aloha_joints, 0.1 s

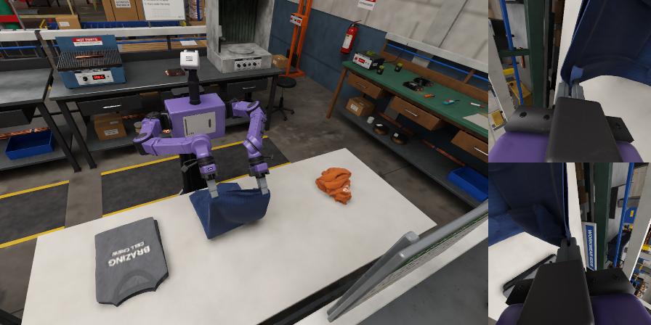R joints 101 21 104 65 -88 -95 -19, 723 -121 1169, 67 1 -74, 74 0 67, 4. L joints 118 8 60 49 82 67 113, 762 95 1138, 67 0 -74, -74 0 -67, 8. Torso joints 729. Base. Camera 1308 -318 1909, -65 36 -67, 42 90 7
[2.064, 0.140, 1.051, 0.856, 1.435, 1.177, 1.971, 0.08, 1.768, 0.373, 1.811, 1.137, -1.529, -1.662, -0.328, 0.05, 0.729, 0.000, 0.000, 0.000]

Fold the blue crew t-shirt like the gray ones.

[2.063, 0.146, 1.047, 0.873, 1.426, 1.161, 1.991, 0.08, 1.763, 0.321, 1.815, 1.031, -1.561, -1.613, -0.396, 0.00, 0.728, 0.000, 0.000, 0.000]
